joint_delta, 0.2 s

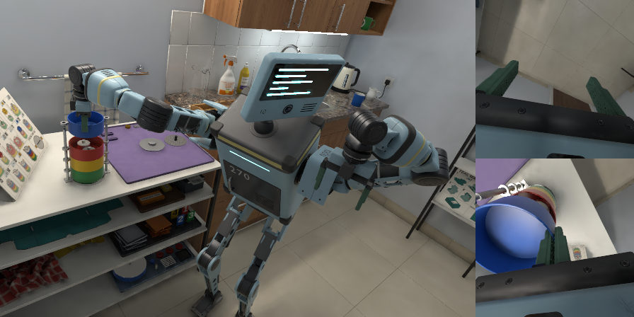R joints 139 -2 86 88 -111 -95 -49, 417 -576 266, 0 0 -100, 64 77 0, 3. L joints 31 123 40 113 -41 109 -137, 305 341 426, 0 0 -100, 0 100 0, 110. Torso joints 386. Base. Camera 1134 427 921, -78 -38 -50, -53 82 20

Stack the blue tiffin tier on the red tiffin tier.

R491499506510508509489497 B500500500
